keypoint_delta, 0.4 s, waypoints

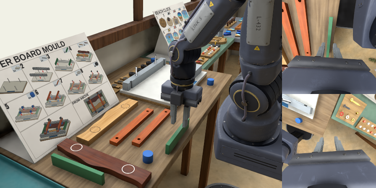R 380 322 1299, 0 100 0, 2 0 100, 36. L 118 445 699, 0 100 0, 87 0 -49, 26. Base. Camera 515, 0 45 89, 100 0 0

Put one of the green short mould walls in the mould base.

R500499500501501501500501501 L500541501501499499501499499 B501500500
